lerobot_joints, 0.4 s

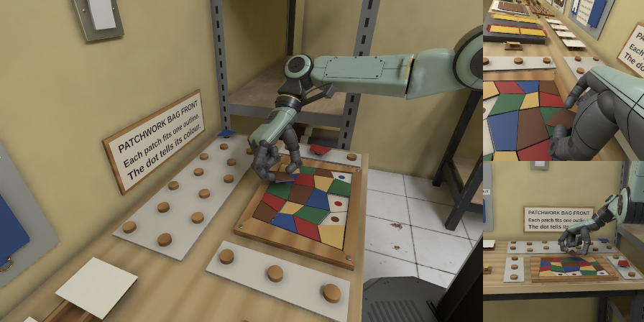R joints 33 12 75 44 -86 -57, 526 -95 25, -16 35 -92, 88 48 3, 20, tips 22 29 129, 23 82 131, 8 54 76, -13 52 68. Torso joints 824. Base. Camera 606 403 384, 2 -85 -53, -100 1 -4
{"j1.pos": 32.9, "j2.pos": 11.6, "j3.pos": 75.0, "j4.pos": 43.9, "j5.pos": -85.7, "j6.pos": -57.4, "grip.pos": 17, "thumb_x.pos": 22.2, "thumb_y.pos": 28.8, "thumb_z.pos": 129.3, "index_x.pos": 22.7, "index_y.pos": 82.1, "index_z.pos": 131.0, "middle_x.pos": 8.4, "middle_y.pos": 53.7, "middle_z.pos": 76.0, "ring_x.pos": -13.5, "ring_y.pos": 52.2, "ring_z.pos": 67.7, "t1.pos": 824.2, "forward.pos": 0.0, "left.pos": 0.0, "turn_left.pos": 0.0}

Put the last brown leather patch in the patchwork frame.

{"j1.pos": 24.0, "j2.pos": 12.9, "j3.pos": 71.9, "j4.pos": 40.4, "j5.pos": -102.4, "j6.pos": -76.8, "grip.pos": 4, "thumb_x.pos": 22.4, "thumb_y.pos": 36.7, "thumb_z.pos": 126.7, "index_x.pos": 23.9, "index_y.pos": 74.4, "index_z.pos": 128.4, "middle_x.pos": 8.4, "middle_y.pos": 52.9, "middle_z.pos": 76.5, "ring_x.pos": -13.5, "ring_y.pos": 52.3, "ring_z.pos": 67.7, "t1.pos": 824.2, "forward.pos": 0.0, "left.pos": 0.0, "turn_left.pos": 0.0}
